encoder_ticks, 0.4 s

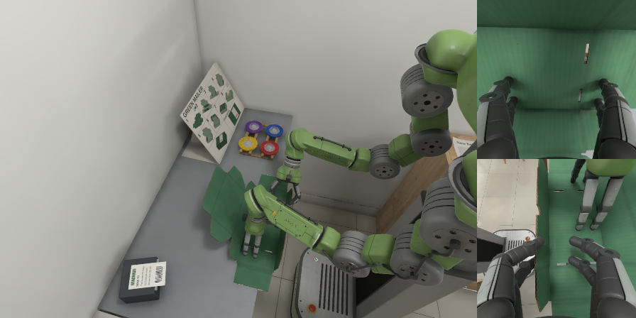R joints 2 -29 43 87 77 -120 44, 391 -63 63, 5 59 -81, 100 -2 5, 38, tips 19 -26 146, 18 28 147, -18 28 147, -18 -36 147. L joints -17 -2 28 75 43 -125 -29, 468 78 15, 1 0 -100, 0 100 0, 126, tips 18 74 147, 18 -75 146, -18 -74 146, -18 74 146. Torso joints 762. Base. Camera 401 540 1016, 17 -62 -77, -97 -25 -1
2075,1720,2532,3034,2926,686,2552,38,19,-26,146,18,28,147,-18,28,147,-18,-36,147,1852,2022,2365,2902,2540,630,1714,126,18,74,147,18,-75,146,-18,-74,146,-18,74,146,762,0,0,2048

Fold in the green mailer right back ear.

2010,1809,2543,2953,2846,661,2633,13,19,-17,143,18,11,143,-18,13,143,-18,-18,143,1854,2023,2350,2897,2530,652,1692,126,18,74,146,18,-73,147,-18,-74,146,-18,71,148,761,0,0,2048
